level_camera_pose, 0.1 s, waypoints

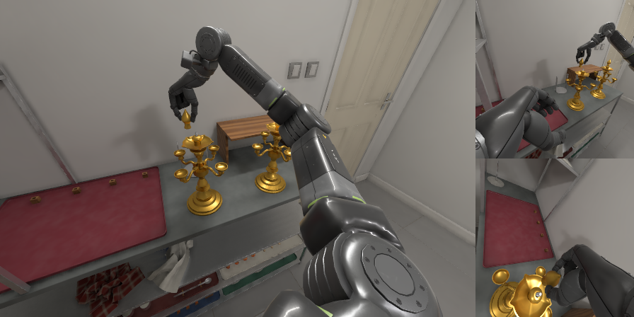R -159 205 533, 1 100 1, -95 1 32, 16, tips 14 26 124, 15 68 125, 7 45 62, -10 43 56, -22 42 51. L -403 221 118, 65 71 26, 17 20 -97, 40, tips 15 -20 124, 21 -74 125, 4 -74 125, -12 -75 122, -27 -77 109. Base. Head -47 33. Camera 586, 1 56 83, 100 -2 0
R460551383501600501405501532016t500500500i500500500m500500500r500500500l500500500 L399555279565571526517520403040t500500500i500500500m500500500r500500500l500500500 B500500500 E500500

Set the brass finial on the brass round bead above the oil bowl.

R464552383501600500404501527000t501513497i503488496m500499501r500499500 Lm500501500l500499500 B500500499 E502500
